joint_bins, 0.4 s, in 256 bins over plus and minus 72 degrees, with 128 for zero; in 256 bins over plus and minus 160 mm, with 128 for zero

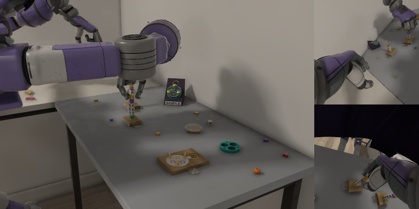R joints 127 22 -88 75 128 -97 -95, 485 -32 901, 0 0 -100, -87 49 0, 16, tips 15 31 124, 24 63 125, 6 62 125, -10 40 66. L joints 120 87 -60 120 96 -76 12, 450 320 1000, 0 0 -100, -92 39 0, 36, tips 15 -21 125, 24 -72 125, 6 -72 125, -10 -40 66. Torso joints 301. Base. Camera 98 -922 1214, 45 83 -34, 88 -47 0

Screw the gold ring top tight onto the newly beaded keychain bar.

140 105 106 114 124 102 55 45 128 128 128 128 128 128 128 128 128 128 128 128 127 128 127 128 127 129 128 97 128 128 128 128 128 128 128 128 128 128 128 128 131 128 128 128
